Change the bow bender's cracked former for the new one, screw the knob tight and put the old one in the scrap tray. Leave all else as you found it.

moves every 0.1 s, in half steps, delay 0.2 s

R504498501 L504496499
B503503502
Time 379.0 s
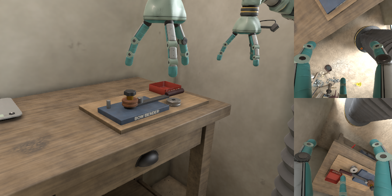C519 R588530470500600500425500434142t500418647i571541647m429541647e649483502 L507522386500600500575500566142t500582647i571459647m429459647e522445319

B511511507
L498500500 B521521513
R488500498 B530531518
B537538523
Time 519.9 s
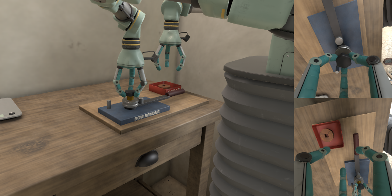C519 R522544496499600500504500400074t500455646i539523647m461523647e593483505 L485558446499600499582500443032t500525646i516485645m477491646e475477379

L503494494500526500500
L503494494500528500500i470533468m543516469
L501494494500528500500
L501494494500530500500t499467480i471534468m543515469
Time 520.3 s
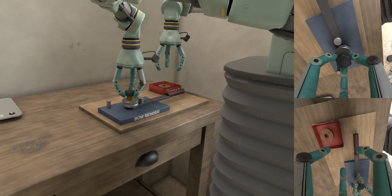C519 R522544496499600500504500400074t500455646i539523647m461523647e593483505 L485558446500600499575500434032t500525646i516485645m476491646e475477379

L501494494500526500500
hold
Lt499466479i471536467m544513469
hold
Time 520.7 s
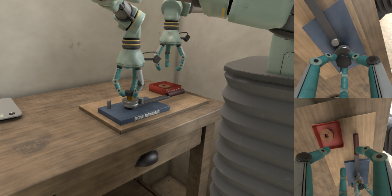C519 R522544496499600500504500400074t500455646i539523647m461523647e593483505 L485558445500600499565499424032t500524646i516485645m476492646e475476380

Lt499467480i472537467m545511469
Lt499474486i474530474m537512477
Lt500491496i491512494m513504495
L501492494t500501500i501500500m499500500
Lt500502500i502499500m499499500
L501490494t500503500i503500500m498498500
L501484496t500504500i503500500m497498500
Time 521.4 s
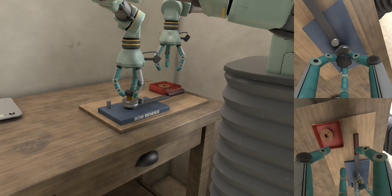C519 R522544496499600500504500400074t500455646i539523647m461523647e593483505 L485558445500600499565499424036t500526646i517483646m474492646e475476379

L503476496t500512500i514496500m491491500
L500458498i517496500m492490500
L501440494i513497500
L500430486i506499500m497495500
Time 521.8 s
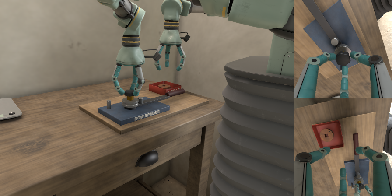C519 R522544496499600500504500400074t500455646i539523647m461523646e593483505 L485555445500600499564500423050t500534646i525481646m469487646e475473379

L501428472m499498500
L498432455t500501500i500501500
L494438438m500499500
L493450424
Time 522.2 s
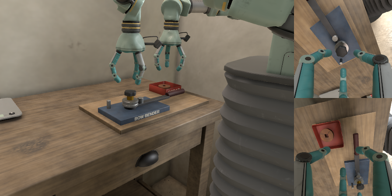C519 R522544496499600500504500400074t500455646i539523647m461523647e593483505 L485542442499600499564500423063t500539646i534479646m465481646e475465373

L492460417
L493468424
L495476436
L498484455
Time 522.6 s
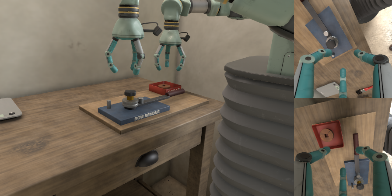C519 R522544496499600500504500400074t500455646i539523647m461523647e593483505 L483533428499600500564500423064t500540646i535480646m465480646e472459359

L499488471
L500492486
L503496494500500500500
hold
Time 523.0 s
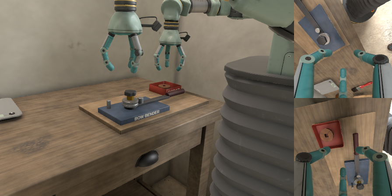C519 R522544496499600500504500400074t500455646i539523647m461523647e593483505 L482531420500600499564500423064t500540646i535480646m465480646e471457352

hold
hold
hold
hold
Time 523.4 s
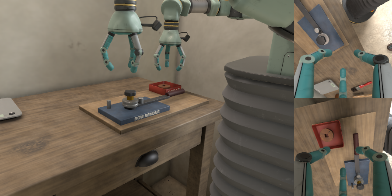C519 R522544496499600500504500400074t500455646i539523647m461523647e593483505 L483531420500600499564500423064t500540646i535480646m465480646e471457352

hold
hold
hold
hold
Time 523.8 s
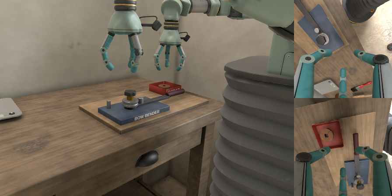C519 R522544496499600500504500400074t500455646i539523647m461523647e593483505 L483531420500600499564500423064t500540646i535480646m465480646e471457352

done
